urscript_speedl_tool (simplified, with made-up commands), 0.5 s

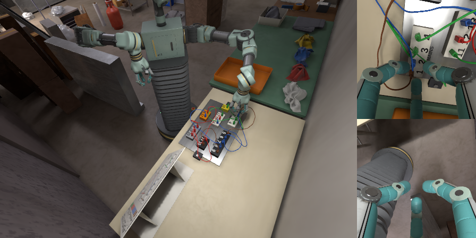R -255 593 721, 0 100 0, -100 0 -7, 23, tips 0 -19 146, 17 9 147, -17 10 147. L 290 794 632, 3 100 0, -100 3 -9, 24, tips 0 20 147, 17 -10 147, -17 -10 147. Base. Camera 947, -8 80 59, 99 10 0

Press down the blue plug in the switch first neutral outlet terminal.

right: speedl(in_tool([0.000, 0.000, 0.000, 0.00, 0.00, 0.00]), a=5)
right: rq_move(214)
right: set_thumb([0.000, 0.000, 0.000])
right: set_index([0.000, 0.000, 0.000])
right: set_middle([0.000, 0.000, 0.000])
left: speedl(in_tool([-0.013, 0.022, -0.005, 0.00, 0.03, 0.70]), a=5)
left: rq_move(211)
left: set_thumb([0.000, 0.000, 0.000])
left: set_index([0.000, 0.000, 0.000])
left: set_middle([0.000, 0.000, 0.000])
set_base([0.000, 0.000, 0.000])
